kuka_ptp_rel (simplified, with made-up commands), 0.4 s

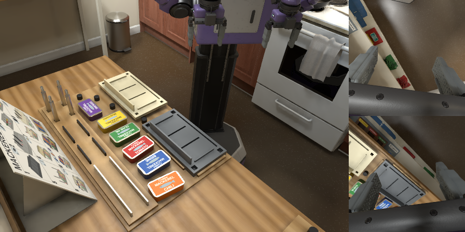R joints 152 52 57 120 -15 -111 93, 379 -192 287, 0 0 -100, 0 100 0, 94. L joints 142 40 69 123 100 100 -138, 345 97 257, 0 0 -100, 0 100 0, 94. Torso joints 750. Base. Camera 1282 -410 757, -74 10 -67, 10 99 4

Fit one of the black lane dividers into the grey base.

R: PTP_REL {A1 0.30, A2 0.18, A3 0.02, A4 0.33, A5 0.13, A6 -0.07, A7 0.22}
L: PTP_REL {A1 0.17, A2 0.13, A3 0.15, A4 0.30, A5 0.08, A6 0.02, A7 0.22}
SET_base({forward 106.8, left -1.7, turn_left -1.95})
